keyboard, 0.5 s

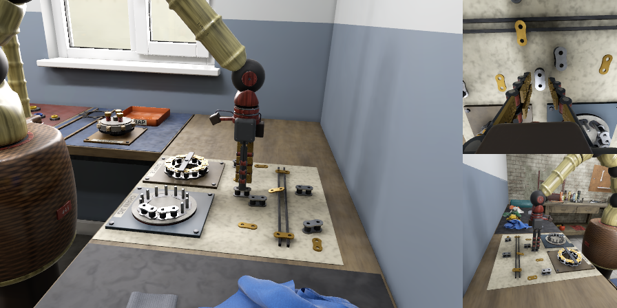R 46 411 854, 0 100 0, -10 0 -99, 35. Base. Camera 1261, 1 37 93, 100 -4 0

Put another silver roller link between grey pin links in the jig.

> f17 s1
